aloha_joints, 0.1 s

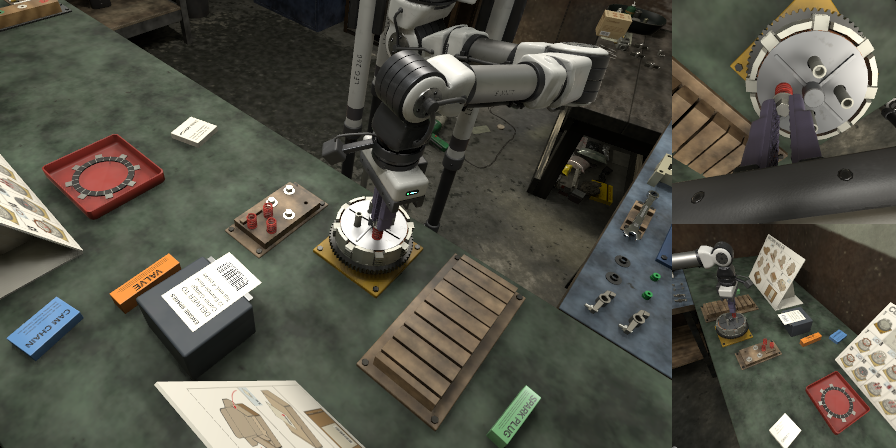R joints -61 104 77 99 73 100 7, 725 81 119, 0 -1 -100, -74 -67 1, 11. Torso joints 543. Base. Camera 1192 152 610, -64 -20 -74, -36 93 7
[-1.070, 1.820, 1.348, 1.730, 1.278, 1.743, 0.124, 0.10, 0.543, 0.000, 0.000, 0.000]

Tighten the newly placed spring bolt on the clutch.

[-1.072, 1.814, 1.343, 1.737, 1.286, 1.744, 0.643, 0.00, 0.543, 0.000, 0.000, 0.000]
